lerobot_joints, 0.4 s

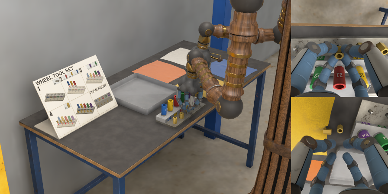R joints 71 36 -109 116 29 -94 -9, 533 -165 134, 15 3 -99, 53 84 11, 30, tips 0 -25 179, 25 0 179, 0 25 178, -25 0 179. L joints -69 -8 33 108 0 -99 -7, 450 30 55, 9 2 -100, -72 69 -5, 15, tips 0 18 178, 19 0 178, -1 -17 178, -17 0 178. Torso joints 602. Base. Camera -614 1698 1166, 55 -69 -47, -78 -63 0
{"right_j1.pos": 71.2, "right_j2.pos": 35.9, "right_j3.pos": -108.7, "right_j4.pos": 116.3, "right_j5.pos": 28.7, "right_j6.pos": -93.8, "right_j7.pos": -9.1, "right_grip.pos": 15, "right_thumb_x.pos": 0.0, "right_thumb_y.pos": -25.0, "right_thumb_z.pos": 178.9, "right_index_x.pos": 24.6, "right_index_y.pos": 0.0, "right_index_z.pos": 178.8, "right_middle_x.pos": -0.1, "right_middle_y.pos": 24.7, "right_middle_z.pos": 178.4, "right_ring_x.pos": -24.9, "right_ring_y.pos": 0.0, "right_ring_z.pos": 178.8, "left_j1.pos": -69.2, "left_j2.pos": -7.5, "left_j3.pos": 33.2, "left_j4.pos": 108.5, "left_j5.pos": 0.1, "left_j6.pos": -98.9, "left_j7.pos": -7.2, "left_grip.pos": 8, "left_thumb_x.pos": 0.0, "left_thumb_y.pos": 17.6, "left_thumb_z.pos": 177.9, "left_index_x.pos": 18.8, "left_index_y.pos": -0.4, "left_index_z.pos": 178.1, "left_middle_x.pos": -0.7, "left_middle_y.pos": -17.3, "left_middle_z.pos": 177.9, "left_ring_x.pos": -16.7, "left_ring_y.pos": 0.0, "left_ring_z.pos": 178.3, "t1.pos": 601.6, "forward.pos": 0.0, "left.pos": 0.0, "turn_left.pos": 0.0}

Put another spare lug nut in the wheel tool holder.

{"right_j1.pos": 71.2, "right_j2.pos": 35.9, "right_j3.pos": -108.7, "right_j4.pos": 116.3, "right_j5.pos": 28.7, "right_j6.pos": -93.8, "right_j7.pos": -9.1, "right_grip.pos": 16, "right_thumb_x.pos": 0.0, "right_thumb_y.pos": -25.5, "right_thumb_z.pos": 178.8, "right_index_x.pos": 24.6, "right_index_y.pos": 0.0, "right_index_z.pos": 178.7, "right_middle_x.pos": -0.1, "right_middle_y.pos": 24.9, "right_middle_z.pos": 178.5, "right_ring_x.pos": -24.8, "right_ring_y.pos": 0.0, "right_ring_z.pos": 178.5, "left_j1.pos": -69.1, "left_j2.pos": -7.6, "left_j3.pos": 33.0, "left_j4.pos": 107.4, "left_j5.pos": 0.1, "left_j6.pos": -97.5, "left_j7.pos": -7.1, "left_grip.pos": 0, "left_thumb_x.pos": 0.0, "left_thumb_y.pos": 11.5, "left_thumb_z.pos": 174.8, "left_index_x.pos": 11.8, "left_index_y.pos": -2.4, "left_index_z.pos": 175.1, "left_middle_x.pos": 0.4, "left_middle_y.pos": -9.1, "left_middle_z.pos": 173.8, "left_ring_x.pos": -8.5, "left_ring_y.pos": 1.0, "left_ring_z.pos": 174.1, "t1.pos": 601.6, "forward.pos": -0.2, "left.pos": -0.1, "turn_left.pos": 0.0}
